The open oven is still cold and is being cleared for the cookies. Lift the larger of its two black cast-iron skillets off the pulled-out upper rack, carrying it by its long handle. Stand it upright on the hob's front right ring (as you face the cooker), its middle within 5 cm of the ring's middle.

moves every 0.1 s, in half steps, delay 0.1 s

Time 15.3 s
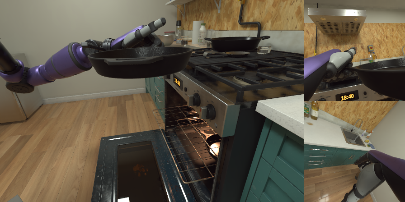C525 R467479234500600500583500444168t526482716i537682718m507683719r478684713l451681680e352412165 L513529411573553457434571475000t595325636i536438622m508427611r478418605l448415603e322557453

L559442502468468513500r500500498l500500499e649588405
L564450503468466513500m501496495e654576405
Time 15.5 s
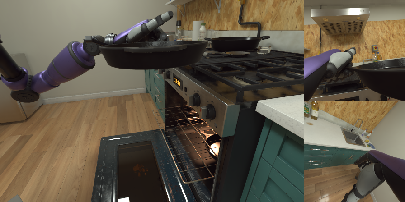C525 R467479234500600500583500444168t526482716i537682718m507683719r478684713l451681680e352412165 L522524411577553465437570467000t595325636i537439621m508427610r478418605l448415602e337570441

L567456503469464512500i502489487e659570398
L571462502469462512500l500500499e663560396
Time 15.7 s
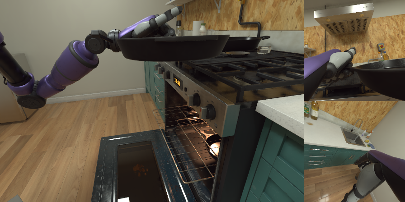C525 R467479234500600500583500444168t526481716i537682718m507683719r478684713l451681680e352412165 L529521411581554475441570459000t595325636i537439622m508427610r478418604l448415601e349575433

L575466501469460509500r500500498e661546395
L575470501469460509500m501496495e656534398
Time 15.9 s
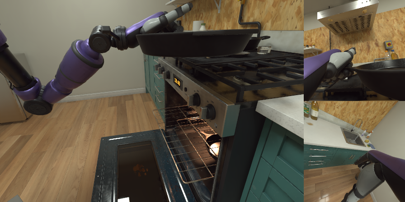C525 R467479234500600500583500444168t526482716i537682718m507683719r478684713l451681680e352412165 L536520411582554483445569453000t595325636i536439621m508427610r478418604l448415601e356578429

L572474501468460507500l500500499e652522405
L572476501468460507500i503490487e645510418
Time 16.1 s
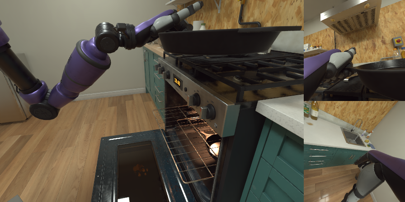C525 R467479234500600500583500444168t526481716i537682718m507683719r478684713l451681680e352412165 L545520412583555496452569446000t595325636i536439621m508427610r478419604l448415601e368580421

L574478502468462505500e639504415
L572476503469464503500r500500498e630502390
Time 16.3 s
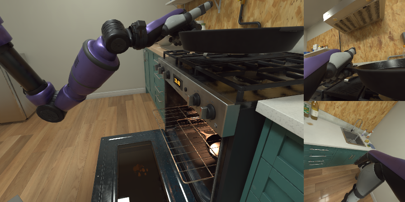C525 R467479234500600500583500444168t526482716i537682718m507683719r478684713l451681680e352412165 L555520413582556511461569439000t595325636i536439621m508428610r478419604l448415600e387579412

L562476502466468500500l500500499e613504373
L545474499466476498500e585502387
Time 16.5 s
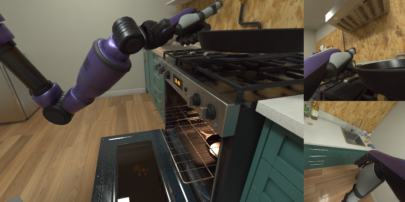C525 R467479234500600500583500444168t526482716i537682718m507683719r478684713l451681680e352412165 L563520414579558522468569435000t595325636i536439621m508427610r478419603l448415600e399578403

L525472497466486495500e554504410
L506472497466494492500e522510438
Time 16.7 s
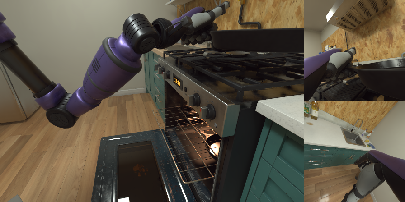C525 R467479234500600500583500444168t526482716i537682718m507683719r478684713l451681680e352412165 L566520414576559527471568433000t595325636i537439622m508427610r478419603l448416600e405577397

Le501512456
Le491516463
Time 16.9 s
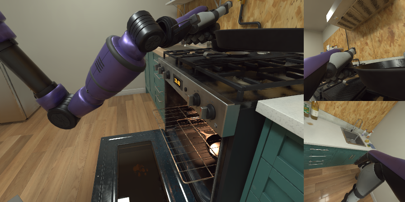C525 R467479234500600500583500444168t526481716i537682718m507683719r478684713l451681680e352412165 L567520414575560528472568432000t595325636i536439621m508427610r478419603l448416600e407576396

Le490516462
Le491516458
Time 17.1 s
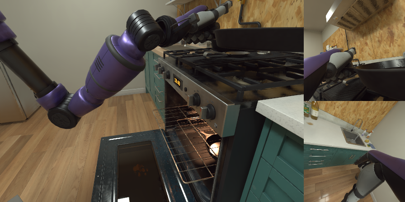C525 R467479234500600500583500444168t526482716i537682718m507683719r478684713l451681680e352412165 L567520414575560527471568433000t595325636i536439621m508427610r478419603l448416600e407576396

L493478501464500482500e492518456
L493480501466498478500e492518453
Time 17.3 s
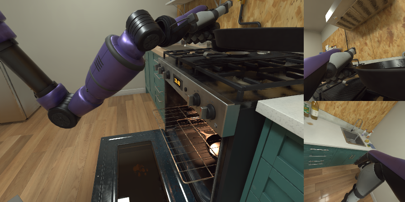C525 R467479234500600500583500444168t526481716i537682718m507683719r478684713l451681680e352412165 L567520413576559527471568433000t595325636i536439621m508427610r478419603l448416600e406576397

L492490503467498476500e489520448
L493504504469496481500e485520449
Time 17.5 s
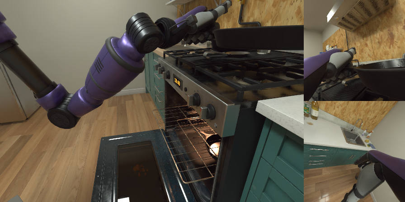C525 R467479234500600500583500444168t526482716i537682718m507683719r478684713l451681680e352412165 L567520414578556527474569433000t595325636i537439621m508427610r478419603l448416600e404578397

L494522509471492481500e480518449
L496532510476490482500e478518448
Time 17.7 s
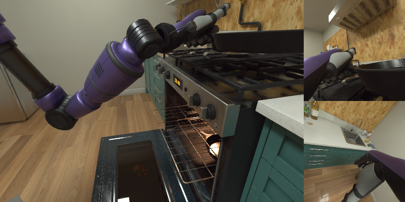C525 R467479234500600500583500444168t526482716i537682718m507683719r478684713l451681680e352412165 L567523414579555528475570433000t595325636i536440620m508428609r478419603l448416600e403578397

L496534507474492486500i503489487m501496495e482518446
L497524503474494489500e494512452
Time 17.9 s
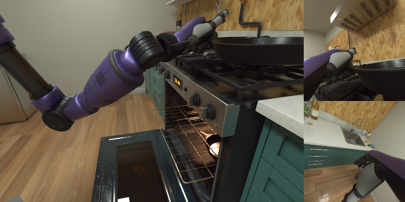C525 R467479234500600500583500444168t526481716i537682718m507683719r478684713l451681680e352412165 L567528416579553532478572434000t595325636i536440620m508428609r478419603l448416600e400580397

L493506499473498493500e502508452
L489498497470500496500e507506453
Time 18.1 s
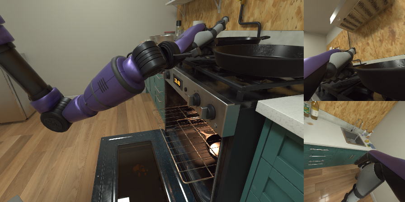C525 R467479234500600500583500444168t526482716i537682718m507683719r478684713l451681680e352412165 L568533416577553535478575437000t595325636i537440620m508428609r478419603l448416600e398581396

L484498496463500500500r500500498e514504452
L483500495462500502500e514504449
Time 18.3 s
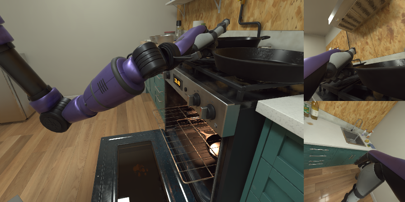C525 R467479234500600500583500444168t526481716i537682718m507683719r478684713l451681680e352412165 L567535416575556535475573436000t595325636i537439619m508428609r478419603l448416600e398580395

L484494496e512504450
Le509502459
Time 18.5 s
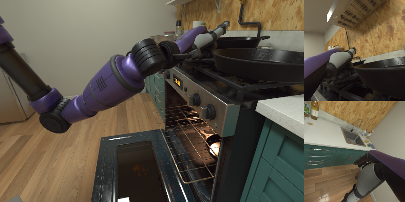C525 R467479234500600500583500444168t526482716i537682718m507683719r478684713l451681680e352412165 L566536415574559534473571435000t595325636i537438619m508427608r478420602l448416600e398580395

L492486500e508502466
Le510500467
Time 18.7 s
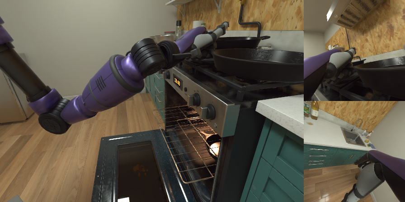C525 R467479234500600500583500444168t526482716i537682718m507683719r478684713l451681680e352412165 L566536415574559534474571434000t595325636i537439619m508427608r478420602l448416600e398581394

Le512502467
Le512502464
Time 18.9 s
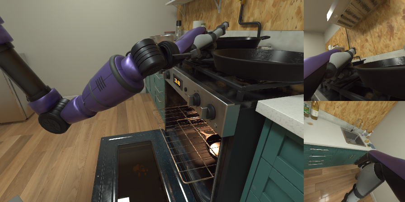C525 R467479234500600500583500444168t526481716i537682718m507683719r478684713l451681680e352412165 L566537415574559534474571434000t595325636i537439619m508427608r478420602l448416600e398581394

Le512502464
L494498500503500506500i501493492m501497498r500500501l500501501e515500462
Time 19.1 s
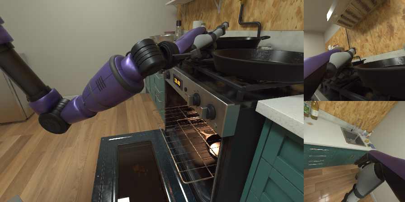C525 R467479234500600500583500444168t526482716i537682718m507683719r478684713l451681680e352412165 L566537415574559533474571434000t595325636i537439619m508427608r478420602l448416600e398581394

L489506500502498516500t506502501i501484517m501495525r501501526l501504515
L484514496483498520500t513506503i501458549m500466569r500474567l500486545
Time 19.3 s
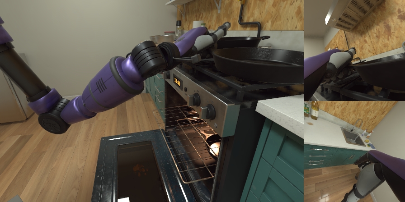C525 R466478234500600500583500444168t526481716i537682718m507683719r478684713l451681680e352412165 L566537415571558539470576442000t595325636i538435615m509426607r478420603l448416600e398581394

L482510499476496527500t515507503i502435563m499433581r499453573l497467554
L482510499482496536500t512506502i502437544m499432557r498451549l495457542
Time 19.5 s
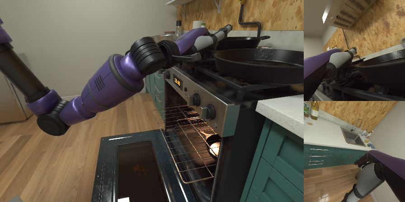C525 R466479234500600500583500444168t526482716i537682718m507683719r478684713l451681680e352412165 L564539415567565536466570437000t603328638i538415653m509413657r479413651l449414632e398581391

L480502497485496538500i502453518r499471517l495470518
L479508496488496538500i501478505m500485504r499483506l498490504
